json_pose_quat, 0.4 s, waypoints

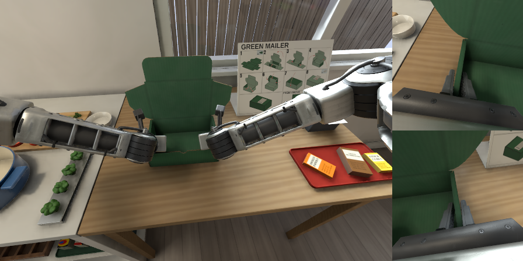R 498 -125 45, 73 -13 -67, -2 -99 16, 17. L 502 108 44, 71 9 -70, -1 -99 -14, 16. Base. Head -7 46. Camera 115 -10 475, 69 -8 -71, -12 -99 0
{"right": {"position": [0.498, -0.125, 0.045], "rotation": [0.080, 0.914, 0.023, 0.398], "gripper": 0.017}, "left": {"position": [0.502, 0.108, 0.044], "rotation": [0.061, -0.921, 0.032, -0.384], "gripper": 0.016}, "base": [0.000, 0.000, 0.000], "head": [-0.119, 0.801]}

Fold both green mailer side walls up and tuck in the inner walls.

{"right": {"position": [0.497, -0.126, 0.040], "rotation": [0.078, 0.924, 0.020, 0.373], "gripper": 0.034}, "left": {"position": [0.500, 0.109, 0.040], "rotation": [0.058, -0.924, 0.031, -0.376], "gripper": 0.034}}
